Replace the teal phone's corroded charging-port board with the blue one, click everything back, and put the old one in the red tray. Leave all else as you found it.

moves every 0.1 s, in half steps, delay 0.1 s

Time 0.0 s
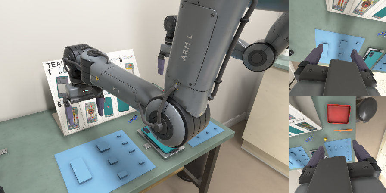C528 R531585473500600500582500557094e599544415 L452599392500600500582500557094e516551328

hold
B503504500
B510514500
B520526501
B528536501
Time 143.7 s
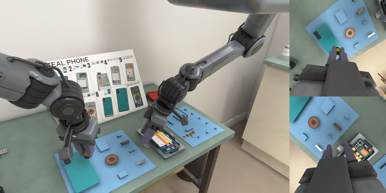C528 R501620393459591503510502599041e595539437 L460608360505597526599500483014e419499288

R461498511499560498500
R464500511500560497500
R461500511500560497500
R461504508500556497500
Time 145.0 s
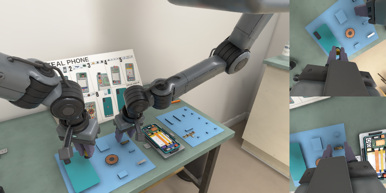C528 R483623398478593531582500557041e574547416 L460608360505597526599500483014e419499288

R500506500
R498512501
R498514501499498498500
R500516500
R500512500
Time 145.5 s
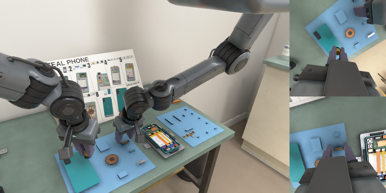C528 R483626398478593530582500558041e574547415 L460608360505597526599500483014e419499288

R501508502
hold
hold
hold
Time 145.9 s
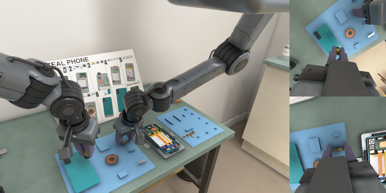C528 R483627398478593530581500558041e574547414 L460608360505597526599500483014e419499288

hold
hold
R500500500500500500496
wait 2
R500500500500500500496
hold
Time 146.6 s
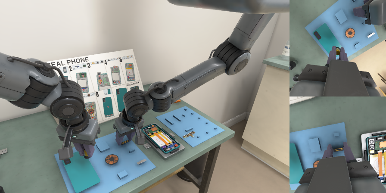C528 R483627398478593530581500558035e574547414 L460608360505597526599500483014e419499288

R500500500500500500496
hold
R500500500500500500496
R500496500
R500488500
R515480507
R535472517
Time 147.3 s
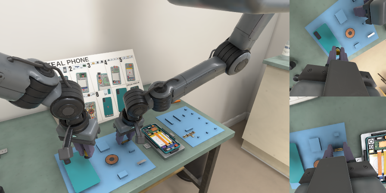C528 R483626398478593530581500558035e575547416 L460608360505597526599500483014e419499288

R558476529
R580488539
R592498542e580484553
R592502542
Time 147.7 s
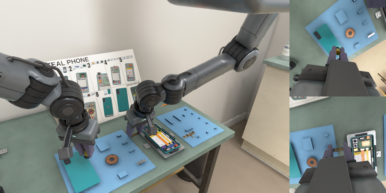C528 R497621405478593530581500558036e591545426 L460608360505596526599500483014e419499288

R575502539
R556506526
R532506514
hold
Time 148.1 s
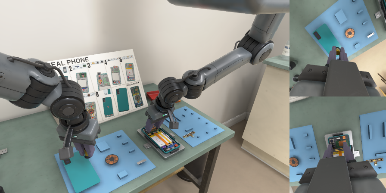C528 R512622412478593530581500558035e602541431 L460608360505596526599500483014e419499288

hold
hold
hold
hold
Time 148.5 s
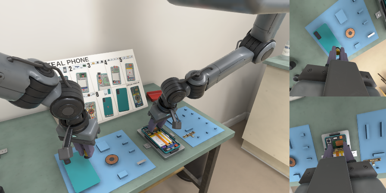C528 R513622413478593530581500558035e602541431 L460608360505597526599500483014e419499288

R500504500500502500500
R500506500
R500508500
R500510503
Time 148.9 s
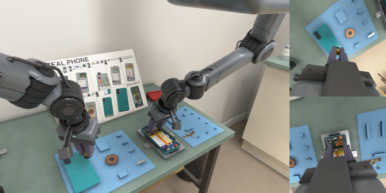C528 R513624413479593530582500557035e602542431 L460608360505597526599500483014e419499288

R498508501
hold
R499504498
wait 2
R499504498500500500510
R499504498500500500506
hold
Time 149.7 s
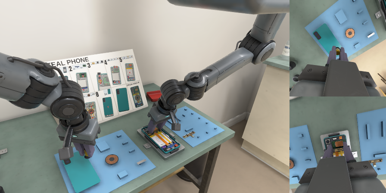C528 R513624413479593530582500557035e602542430 L460608360505596526599500483014e419499288

hold
hold
hold
R500500500
R500494500
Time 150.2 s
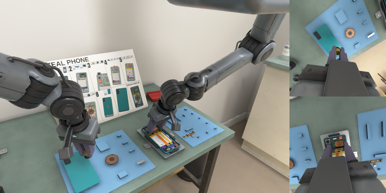C528 R513624413479593531582500557041e602542431 L460608360505596526599500483014e419499288

R507490507
R521494519
R526504523
R519510516
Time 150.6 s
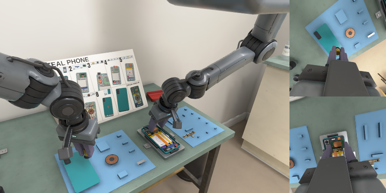C528 R516623416479593530582500557041e606540432 L460608360505596526599500483014e419499288

R509512509
R505512504
R505514504
hold
